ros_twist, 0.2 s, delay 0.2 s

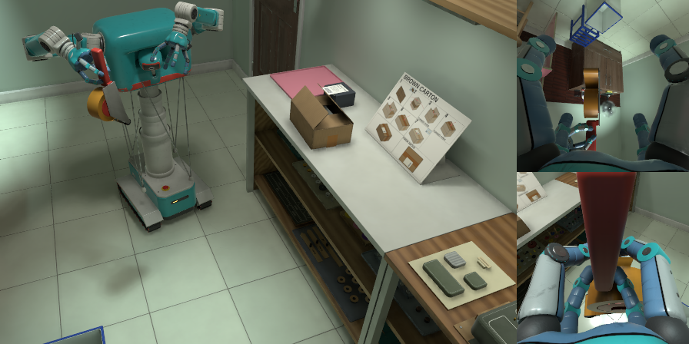R 674 -403 438, 82 43 -37, 5 -70 -71, 27, tips 0 -18 123, 21 0 123, 0 22 123, -19 0 123. L 568 -122 360, 30 -57 -77, 37 81 -45, 118, tips 0 66 123, 66 0 123, 0 -65 123, -66 0 123. Base. Camera 2078 -787 1112, -64 46 -61, 57 82 2

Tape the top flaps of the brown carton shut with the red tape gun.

right_twist: {linear: {x: 0.003, y: 0.000, z: -0.001}, angular: {x: 0.00, y: 0.00, z: 0.00}}
right_gripper: {position: 0.011}
right_thumb: {thumb_x: 0.000, thumb_y: 0.000, thumb_z: 0.005}
right_index: {index_x: 0.000, index_y: 0.000, index_z: 0.005}
right_middle: {middle_x: 0.000, middle_y: 0.000, middle_z: 0.005}
right_ring: {ring_x: -0.006, ring_y: 0.000, ring_z: 0.004}
left_twist: {linear: {x: 0.006, y: 0.003, z: -0.001}, angular: {x: 0.00, y: 0.00, z: 0.00}}
left_gripper: {position: 0.118}
left_thumb: {thumb_x: 0.000, thumb_y: 0.000, thumb_z: 0.000}
left_index: {index_x: 0.000, index_y: 0.000, index_z: 0.000}
left_middle: {middle_x: 0.000, middle_y: 0.000, middle_z: 0.000}
left_ring: {ring_x: 0.000, ring_y: 0.000, ring_z: 0.000}
cmd_vel: {linear: {x: -0.075, y: 0.002}, angular: {z: -0.03}}
